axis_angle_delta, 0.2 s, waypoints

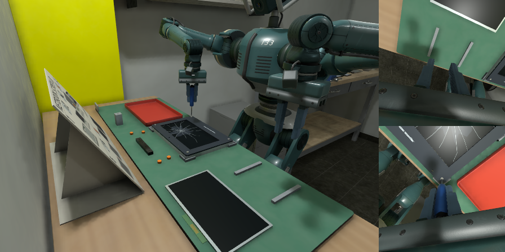R 341 -111 114, 0 0 -100, 88 -47 0, 17. L 398 379 180, 0 0 -100, 15 -99 0, 30. Base. Camera 834 639 392, -49 -77 -41, -84 53 2

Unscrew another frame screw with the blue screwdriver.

right position: 0.0 0.0 0.1; rotation: 0.00 0.00 -1.00 23.7; gripper: 0.0
left position: 0.0 0.0 0.0
base: 0.0 0.0 0.0
